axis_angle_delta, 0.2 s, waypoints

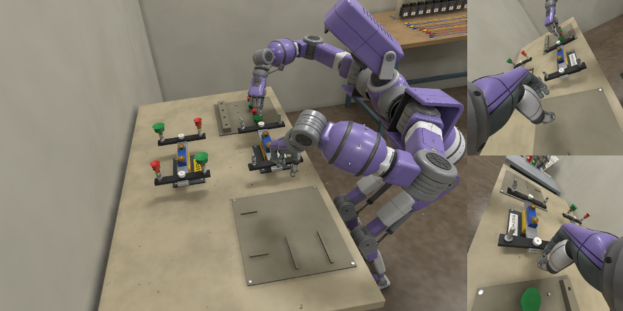R 491 -252 116, 3 3 -100, 50 87 4, 4, tips 15 34 124, 15 62 126, 7 45 63, -10 43 56. L 506 247 196, 0 0 -100, -38 93 0, 42, tips 15 -18 124, 24 -75 126, 6 -75 125, -10 -40 66. Base. Camera 706 982 825, -5 -80 -60, -99 13 -9

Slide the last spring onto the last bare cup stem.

right position: -3.6 3.1 2.4; rotation: 0.63 0.71 0.31 0.5; gripper: 0.0; thumb: 0.1 0.9 -0.3; index: 0.1 -0.9 -0.2; middle: 0.0 0.0 0.0; ring: 0.0 0.0 0.0
left position: 0.0 0.0 0.0; rotation: 0.39 -0.89 0.24 0.1; gripper: 4.2; thumb: 0.0 0.0 0.0; index: 0.0 0.0 0.0; middle: 0.0 0.0 0.0; ring: 0.0 0.0 0.0
base: 0.0 0.0 0.0
